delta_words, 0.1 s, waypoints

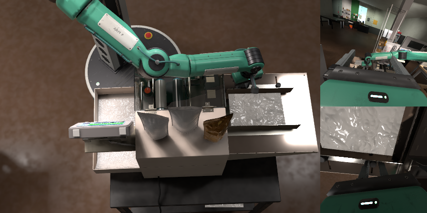R 245 1720 702, -6 100 -8, -94 -8 -32, 27. L 262 1276 1050, 0 7 -100, -99 -11 -1, 110. Camera 2668, -5 94 34, 100 5 0

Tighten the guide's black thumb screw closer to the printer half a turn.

R up 1 tipaway 1 ccw 16 tipleft 1 L left 1 tipaway 0
